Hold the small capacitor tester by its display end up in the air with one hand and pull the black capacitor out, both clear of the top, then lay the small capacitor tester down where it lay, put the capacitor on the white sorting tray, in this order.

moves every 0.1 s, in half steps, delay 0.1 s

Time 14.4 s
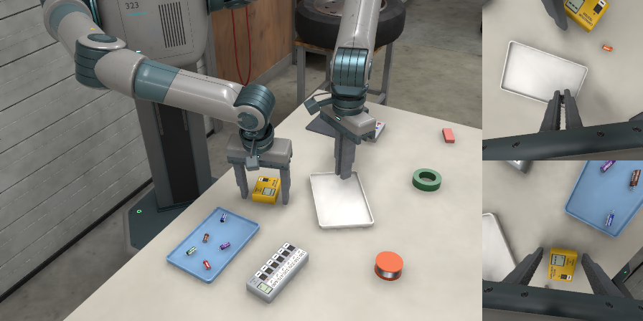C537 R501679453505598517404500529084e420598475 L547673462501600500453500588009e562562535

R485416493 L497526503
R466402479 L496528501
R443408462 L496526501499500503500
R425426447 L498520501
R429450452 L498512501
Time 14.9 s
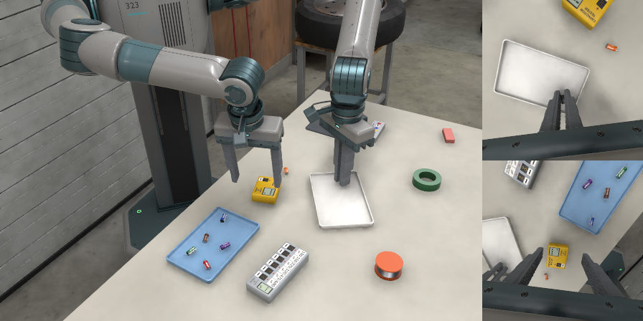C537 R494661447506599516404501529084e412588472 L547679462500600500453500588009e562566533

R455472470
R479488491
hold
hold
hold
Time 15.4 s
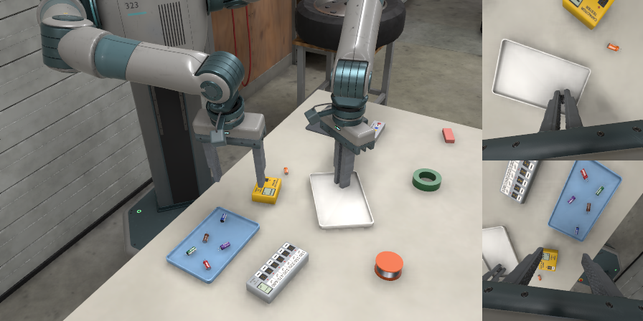C537 R488658443506598516404501529084e408586471 L547679462499600500453500588009e563566533

L499500503502500499517
hold
hold
hold
L497490503
L497472503
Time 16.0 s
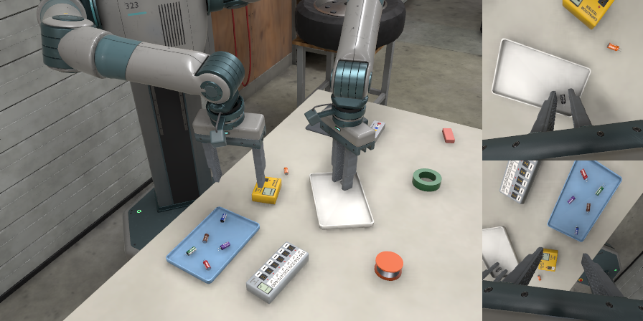C537 R488658443505598516404501529084e408586471 L547679462500600500453500588026e562566533

L496448501
L496422501
R496498501 L496410501
L498408501
L498428501
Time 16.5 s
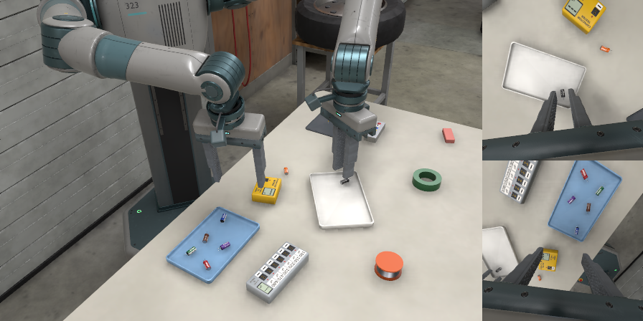C537 R488658443505598517404501529084e408586471 L547667462500600500453500588026e562559537

L498456501
hold
hold
hold
hold
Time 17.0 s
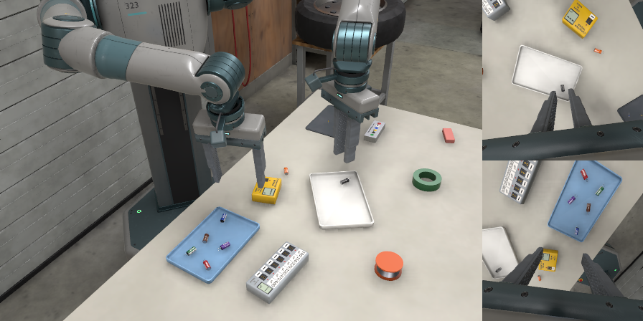C537 R488658443505598517404500529084e408586471 L547660462499600500453499588026e562557539

hold
hold
hold
hold
hold
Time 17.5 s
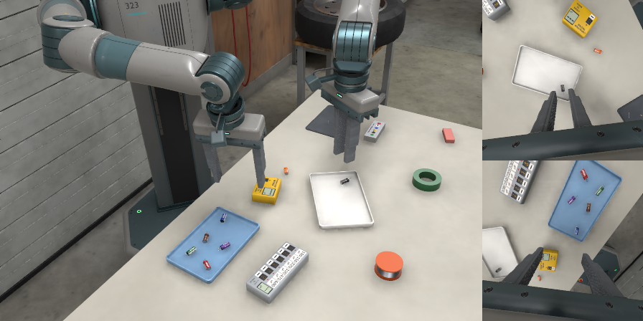C537 R488658443505598517404501529084e408586471 L547660462499600500453499588026e562557539

hold
hold
hold
hold
hold
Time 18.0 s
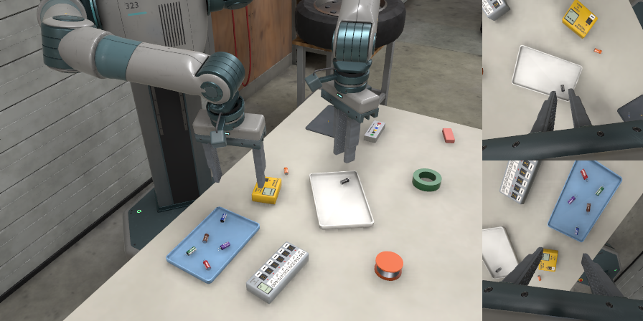C537 R488658443505598517404501529084e408586471 L547660462499600500453499588026e562557539

done
